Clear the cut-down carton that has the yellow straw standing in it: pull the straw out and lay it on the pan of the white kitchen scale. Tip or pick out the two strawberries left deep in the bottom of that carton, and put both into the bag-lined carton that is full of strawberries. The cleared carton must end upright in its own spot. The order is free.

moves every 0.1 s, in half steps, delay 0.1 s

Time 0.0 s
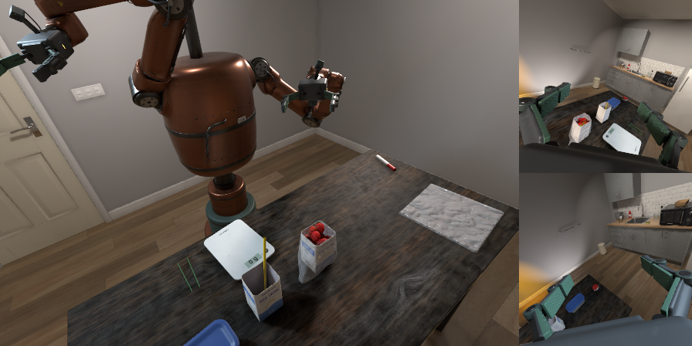C534 R358526391492530405400500508138e448493445 L532575434471509405404503529138e560632556

hold
L498498499
L490492499498504506500
L477482499496508513500e501500492
L461466498492514525500e502500488
L448452498491518535500e504498482
L438436497489524547500e502500473
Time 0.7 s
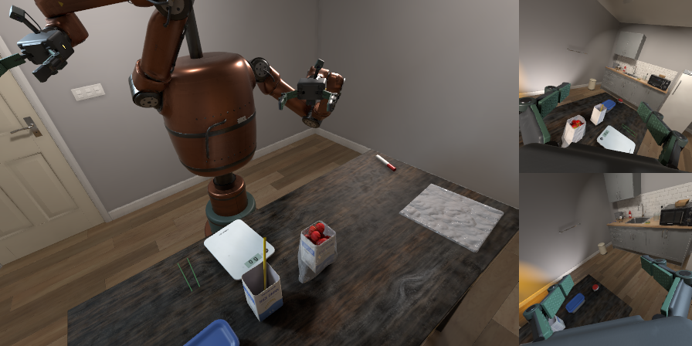C534 R358526391492530405400500508138e448493445 L528573433467505406406497533138e560632555

L433422500490530558500e500502468
L437410501490534570500e500502462
L445400501493536582500e497502457
L459396495496538591500e496504453
L476398488502540599500e496502446
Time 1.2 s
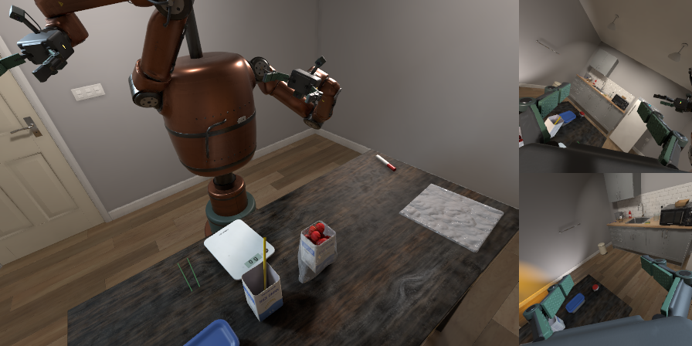C534 R358526391492530405400500508138e448493445 L515556433451480415425461553138e561631548

L498408474510542606500e495502444
L517426453521540612500e492502441
L533450429532538615500e490500438
L541482406543536616500e491498436
L540520383551534615500e492496439
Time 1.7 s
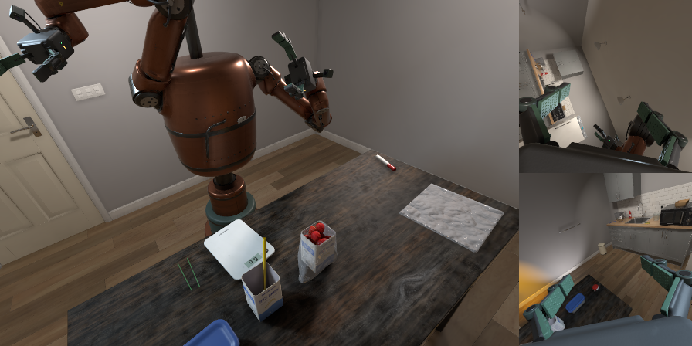C534 R358526391492530405400500508138e448493445 L514537426456449426494419559138e561630536

L533560364559528611500e494492441
L518608346573526607500e495486442
L498652342583522602500
L476676360585516588500
L458696382585510575500
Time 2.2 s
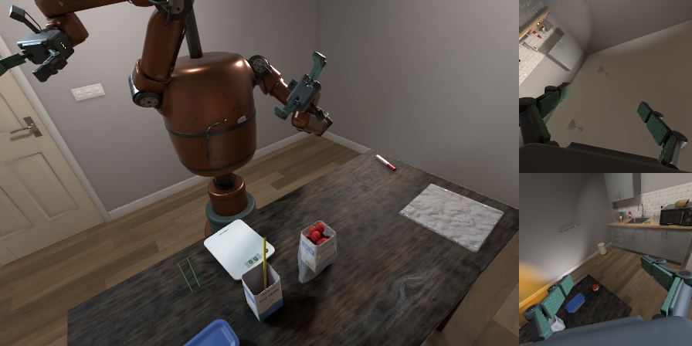C534 R358526391492530405400500508138e448493445 L520550397478459411571431515138e559629523

L446706407586506565500
L438710432584504554500
L434702458581502543500
L435688481575502535500e501478463
L442664498565500525500e504476468
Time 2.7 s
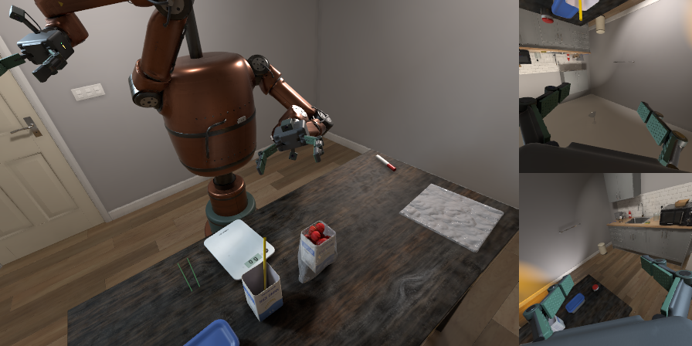C534 R358526391492530405400500508138e448493445 L508598376481514403596480479138e557626512

L453638510557500518500e505478472
L464608516544498512500e503482478
L472578516533500508500
L482548511522500505500
L492522506
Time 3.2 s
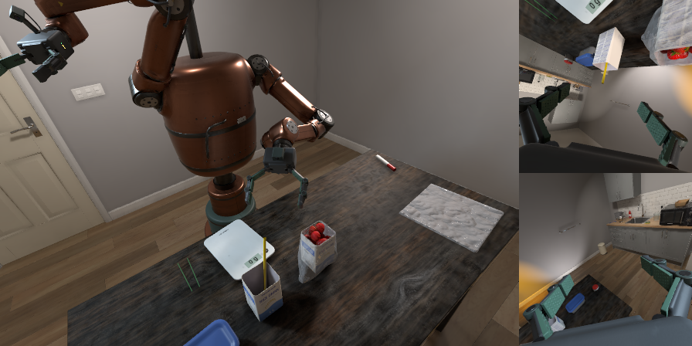C534 R358526391492530405400500508138e448493445 L499623378479543412597500476138e557623508

hold
hold
hold
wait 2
L499502497500500500494
L497504491500500500475
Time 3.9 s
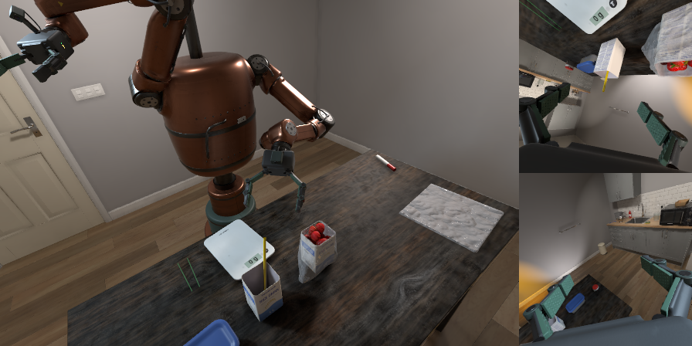C534 R358526391492530405400500508138e448493445 L498626379478547414597502476138e558622507

L493510481
L490512474500500500460
L489516467
L490516465500500500460
L490518465500500500466
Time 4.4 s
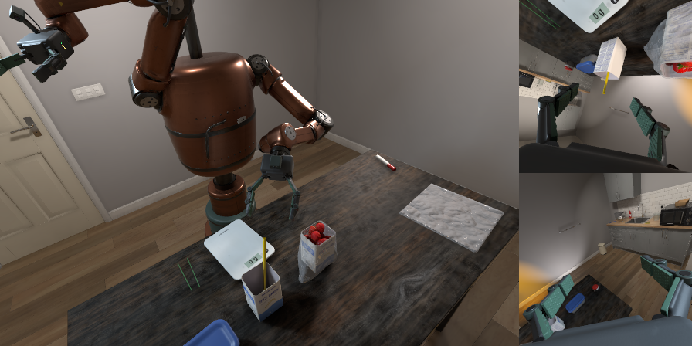C534 R358526391492530405400500508138e448493445 L496629374478547415597502476103e554623503

L490518465500500500460
L489518467500500500465
L489518467501500498460
L489518467500500500464
L488518465500500500463
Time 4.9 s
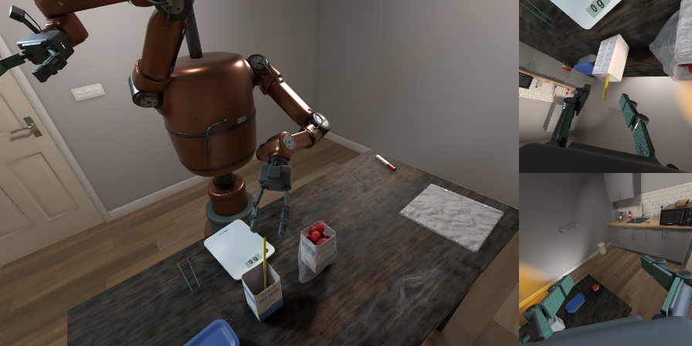C534 R358526391492530405400500508138e448493445 L494632367478547415597502476062e551623499

L490518465
L491516468498500499479
L493512475
L495508484
L498504493500498500500
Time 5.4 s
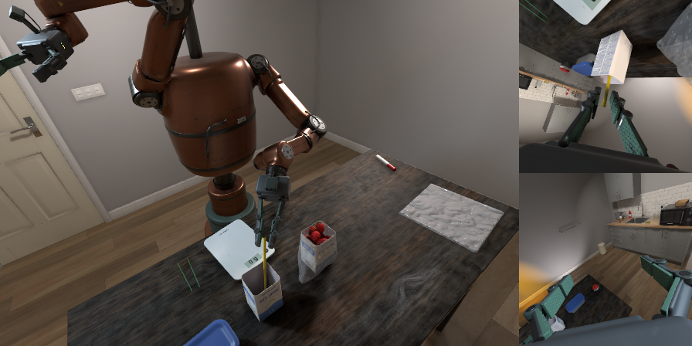C534 R358526391492530405400500508138e448493445 L492636359478547415597501475023e546624493

hold
hold
L500500500500500500477
hold
hold
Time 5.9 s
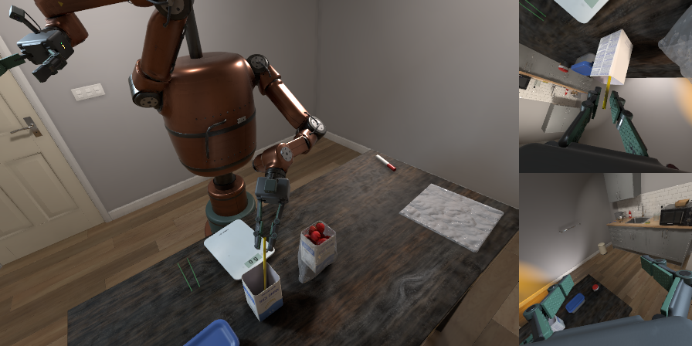C534 R358526391492530405400500508138e448493445 L492637358478547414597501476022e545624493

hold
hold
hold
hold
hold
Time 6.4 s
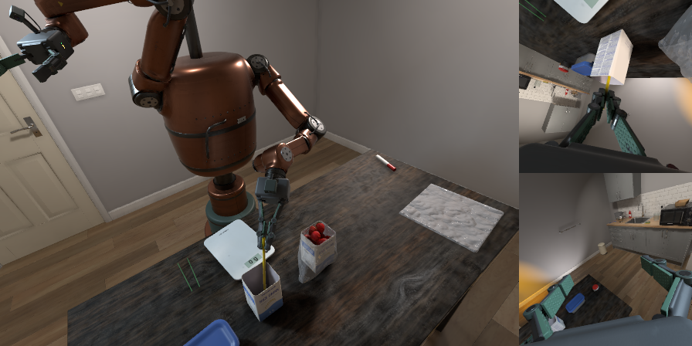C534 R358526391492530405400500508138e448493445 L492637358478547414597501476007e545624493

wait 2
L499494502
L499484502
L501458504
L502430507
L503398511e533446481
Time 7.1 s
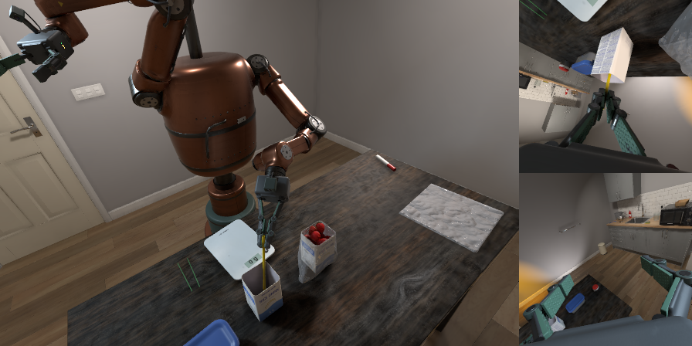C534 R358526391492530405400500508138e448493445 L492634359478547414597501476006e546623493

L504380514
L503368516
L503372516501502498500
L498396518499508491500
L495424522497514482500
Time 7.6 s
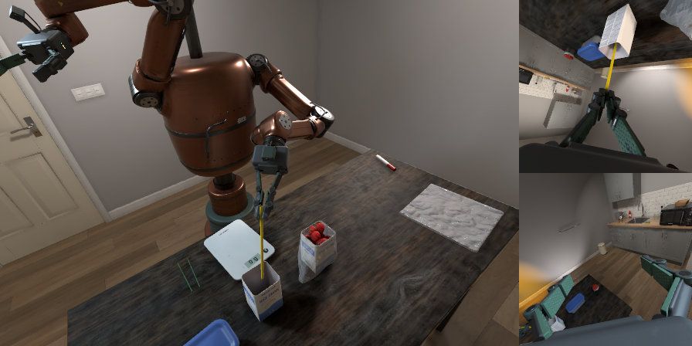C534 R358526391492530405400500508138e448493445 L493607362478547414597501476006e554607487

L490458526496520473500
L485480527496526467500
L485496529495528465500
L485498529495530465500
L482500530495530463500
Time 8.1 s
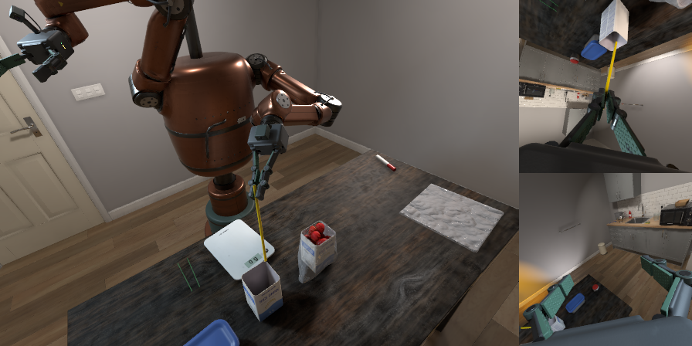C534 R358526391492530405400500508138e448493445 L491599367475549416591482462006e559599487

L482498530495530463500
L484500531495530463500
L482500530495530463500
L485500529493530462500
L482500530495530465500
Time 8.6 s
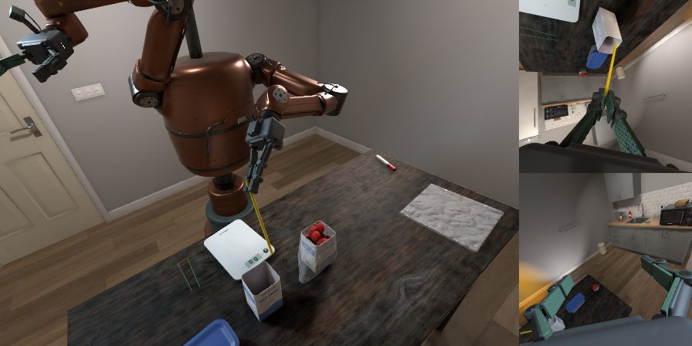C534 R358526391492530405400500508138e448493445 L486599374471553421569454444006e565587489

L485500529495530465500
L482500530495530463500e514444502
L485500529493530462500e512440502
L482502530495530463500e510444501
L484508531495530463500e506450500
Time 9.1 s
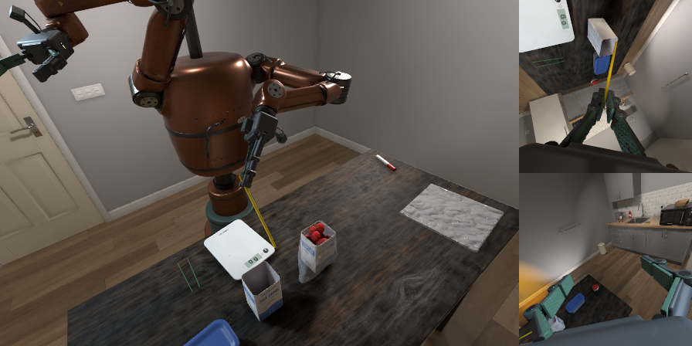C534 R358526391492530405400500508138e448493445 L483599380469558424542437435006e568577490

L484514531495528463500
L484528531495528463500
L485540529495528463500
L485550529495530465500
L485552529493530464500
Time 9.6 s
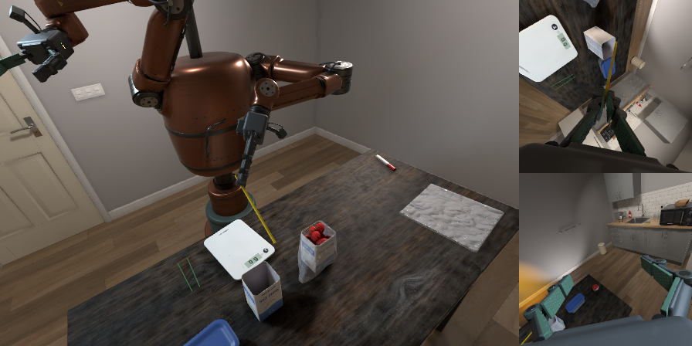C534 R358526391492530405400500508138e448493445 L479605387471564429504426432006e568569489

L484554531495530465500
L484552531495530463500
L484554531495530463500
L485554529495530463500
L484554531495528463500
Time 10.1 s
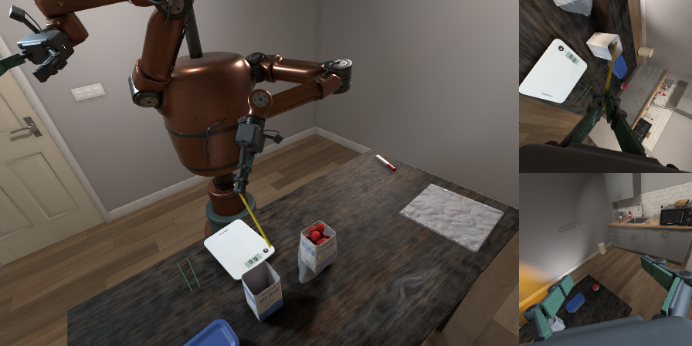C534 R358526391492530405400500508138e448493445 L476616392473568432472427438006e568568488

L484552531495528463500
L482554530495528465500
L485554529495530465500
L485554529493530464500
L484554531493530462500
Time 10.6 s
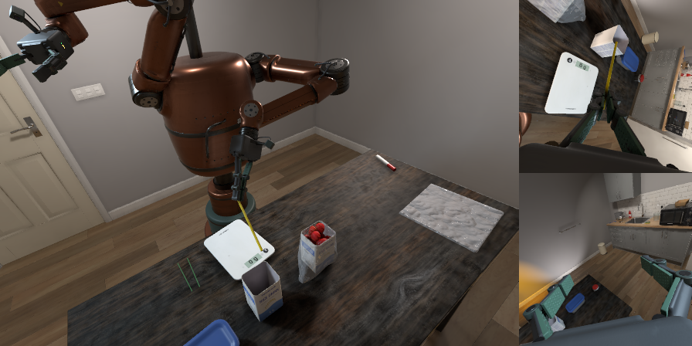C534 R358526391492530405400500508138e448493445 L472629399478572435437438453006e564567484

L484554531495530463500
L484554531495528463500
L484554531495528463500
L485554529493528462500
L485552529493530462500
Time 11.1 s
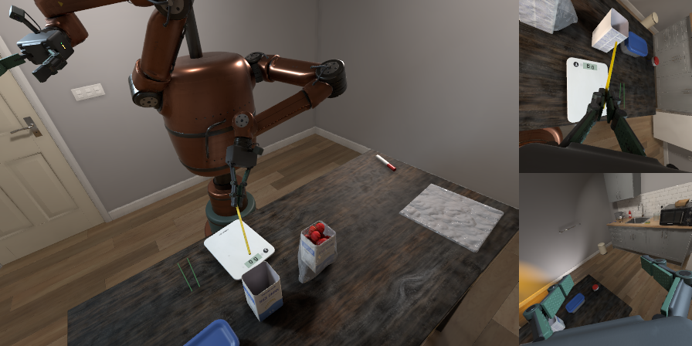C534 R358526391492530405400500508138e448493445 L469640405484574435416456470006e560568479

L485552529495530465500
L485552529495530465500
L485554529495528465500
L485554529495528463500
L485556527495526465500
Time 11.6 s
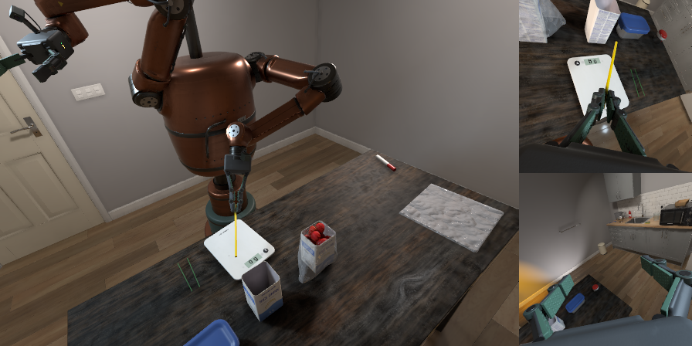C534 R358526391492530405400500508138e448493445 L466651411490575434402481492006e553569472

L489566522496522472500
L493576517497516482500
L497574510499508491500e478546491
L498564506
L499544502
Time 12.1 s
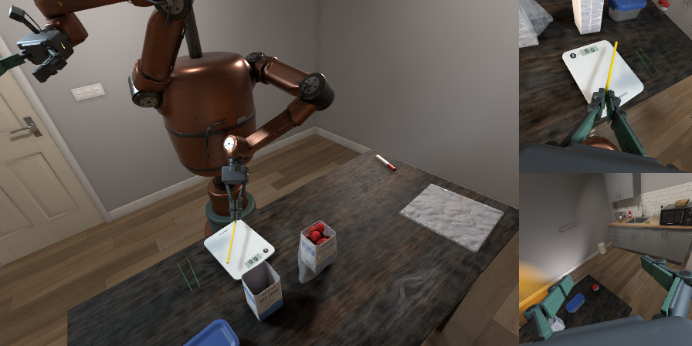C534 R358526391492530405400500508138e448493445 L463666416495574433400500508006e545575467

L499524502
hold
hold
hold
L500500500
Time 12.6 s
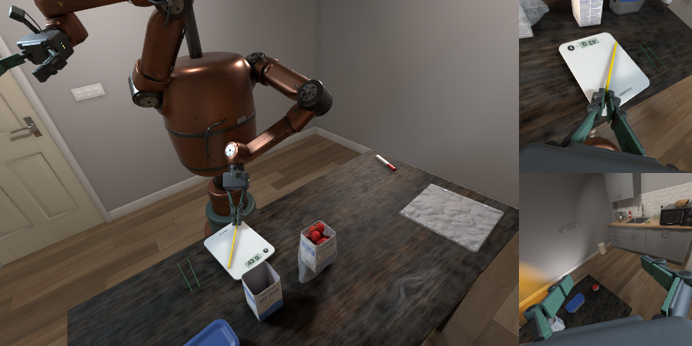C534 R358526391492530405400500508138e448493445 L463672416495574433400500508006e544579467

L500500500501500498500
hold
hold
L500500500500500500519
hold
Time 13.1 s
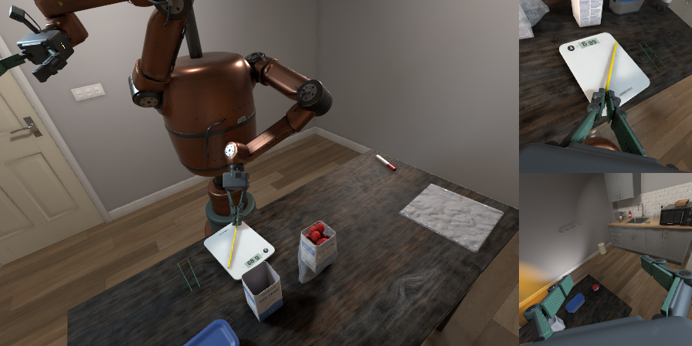C534 R358526391492530405400500508138e448493445 L463672416495574433400501508006e543579467

hold
hold
hold
hold
hold
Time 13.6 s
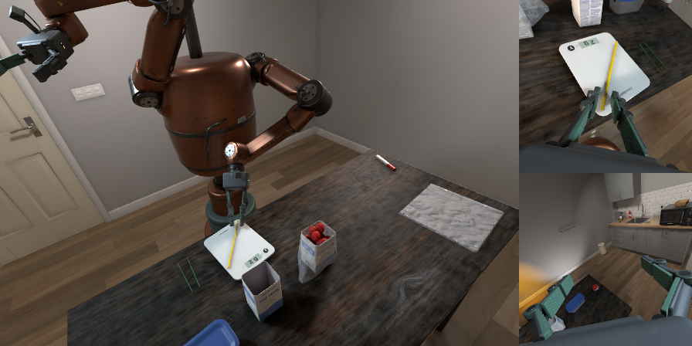C534 R358526391492530405400500508138e448493445 L463672416495574433400500508026e543579467

L501496503
L500488506500500500505
L502470513
L503452516500498500515
L507440498498492499500
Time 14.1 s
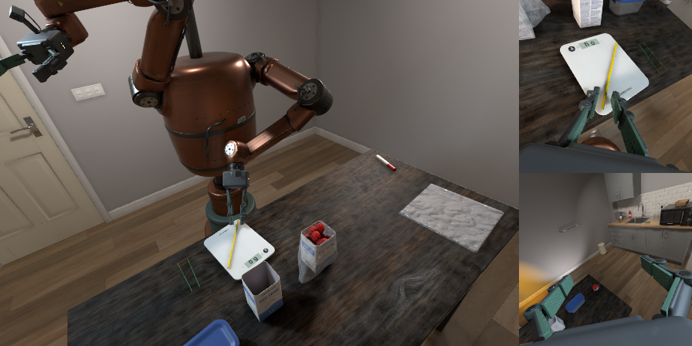C534 R358526391492530405400500508138e448493445 L464669417495574433400500508032e545576467

L510440468496484499521
L514448429492476498500
L517456400490470497525
L520460385489466496500
L522462379489464496524
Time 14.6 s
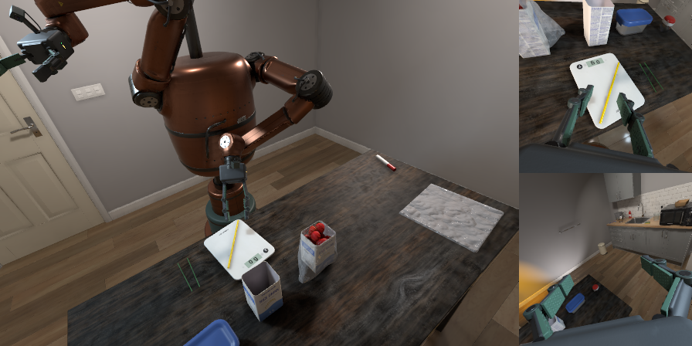C534 R358526391492530405400500508138e448493445 L466658408504571430400501495061e542571464

L522460379488464498500
L522462379488464498523
L522462379488464498500
L522462379489464496519
L523466381489466496500
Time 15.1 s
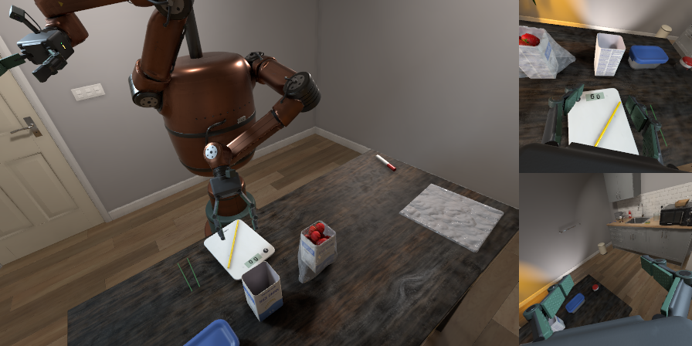C534 R358526391492530405400500508138e448493445 L471650381525566429405502468098e530570458

L523474388489468496511
L526496405490474497500
L526516426490480497500
L521524454494488498500
L514518475496494501500
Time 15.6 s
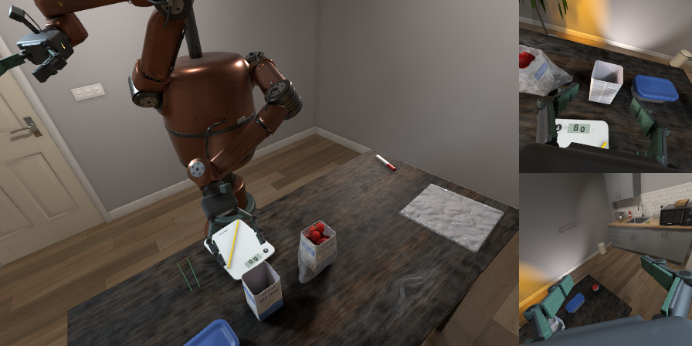C534 R358526391492530405400500508138e448493445 L476647358543560433415501447113e514574453

L507508490
L503504497498500499500
hold
hold
hold
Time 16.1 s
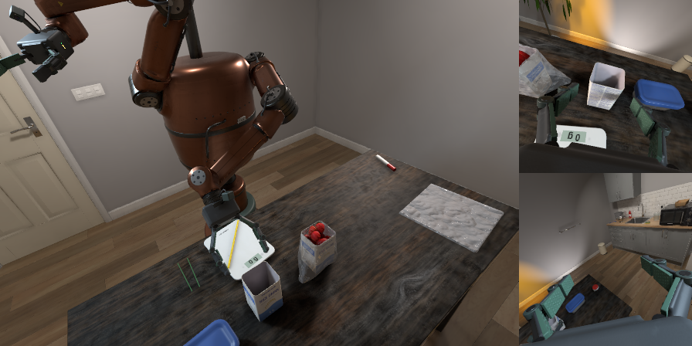C534 R358526391492530405400500508138e448493445 L478649355545559433417501445113e511577453

L506508494
L514516483500500500495
L527534462
L536548446500500500489
L538554439
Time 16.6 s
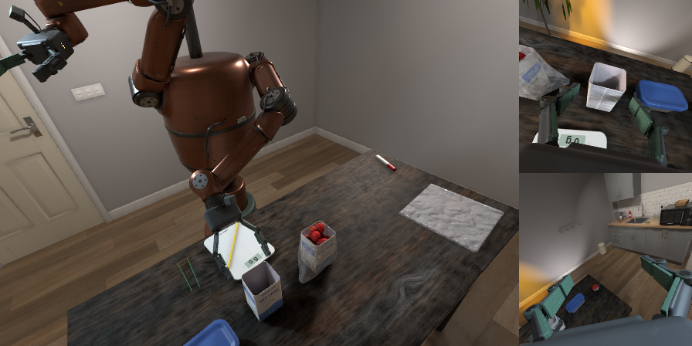C534 R358526391492530405400500508138e448493445 L481653351545559433417501444107e509581453

L537550445499500502493
L525534460
L516520478
L507508490498502499500
hold
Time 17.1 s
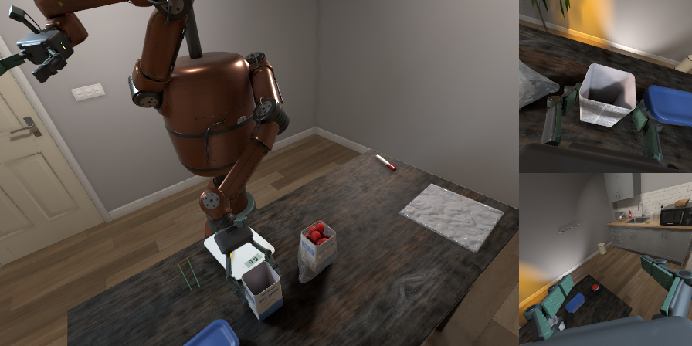C534 R358526391492530405400500508138e448493445 L487661341545559433417501444098e503588454

hold
L500500500500500500477
hold
hold
hold
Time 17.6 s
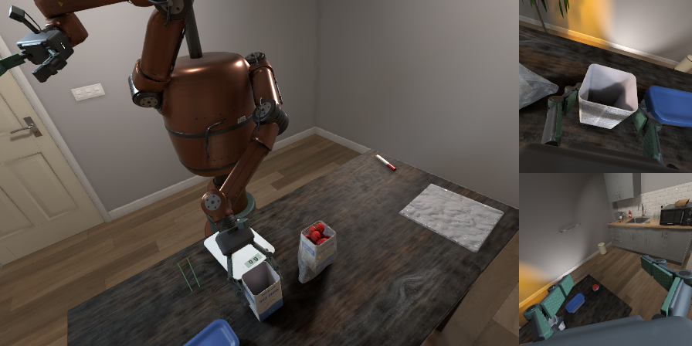C534 R358526391492530405400500508138e448493445 L488662341545559433417501444090e503589454

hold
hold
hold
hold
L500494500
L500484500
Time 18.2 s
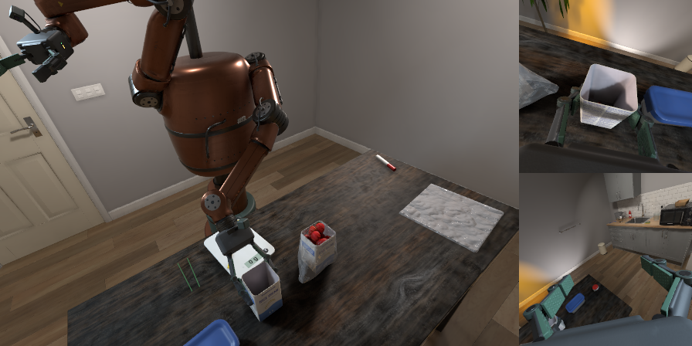C534 R358526391492530405400500508138e448493445 L488662341545559433417501444079e503589454

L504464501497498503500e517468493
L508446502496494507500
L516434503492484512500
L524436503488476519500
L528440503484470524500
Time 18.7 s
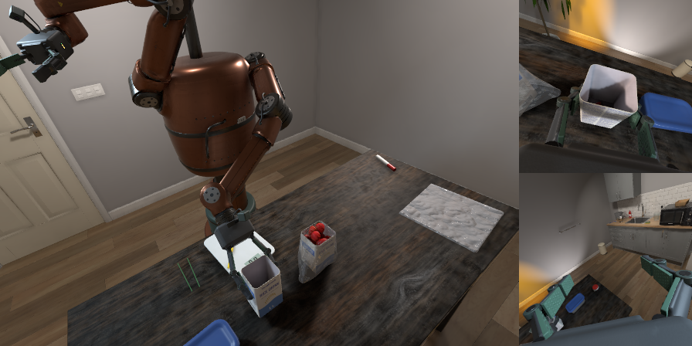C534 R358526391492530405400500508138e448493445 L489654341545559433419496442080e507583453

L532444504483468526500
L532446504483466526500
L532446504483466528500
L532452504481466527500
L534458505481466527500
